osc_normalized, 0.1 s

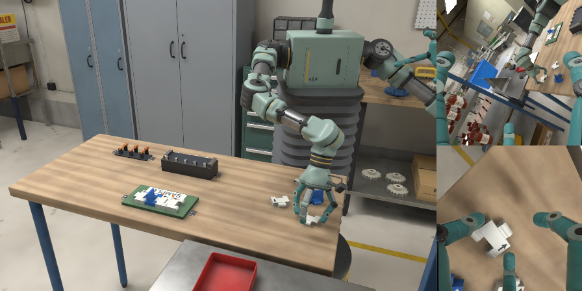R 668 -147 933, 29 -18 -94, -5 -98 17, 71, tips 0 -44 146, 38 22 146, -38 22 146. L 377 221 1320, 49 -86 -12, -83 -42 -37, 142, tips 0 82 147, 71 -41 147, -71 -41 147. Base. Camera 1535 -383 1571, -90 -2 -43, -2 100 -1

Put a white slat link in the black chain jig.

[0.000, 0.000, -0.011, 0.000, 0.000, 0.000, 0.12, 0.000, 0.027, -0.002, -0.028, -0.015, -0.005, 0.028, -0.015, -0.005, 0.000, 0.000, 0.000, 0.000, 0.000, 0.000, -1.00, 0.000, 0.000, 0.000, 0.000, 0.000, 0.000, 0.000, 0.000, 0.000, 0.000, 0.000, 0.000]
